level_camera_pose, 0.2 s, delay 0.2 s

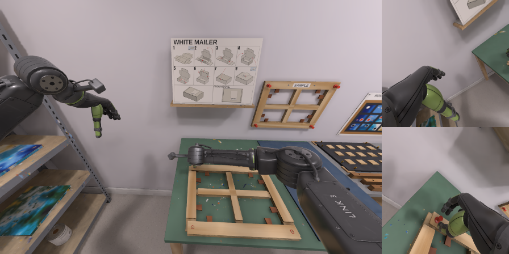R 23 530 469, 6 99 11, 4 -11 99, 26, tips 15 27 124, 23 68 125, 6 68 125, -10 40 66, -22 39 60. L -307 252 404, 0 100 1, -5 1 -100, 96, tips 15 12 123, 21 -106 124, 4 -106 125, -13 -107 122, -28 -104 102. Base. Camera 589, 0 54 84, 100 0 0
R506633367506599511504489599026t500500500i500500500m500500500r500500500l500500500 L423563351500600501495501400096t500500500i500500500m500500500r500500500l500500500 B500500500

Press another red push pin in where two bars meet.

R507631367506599511504489599026
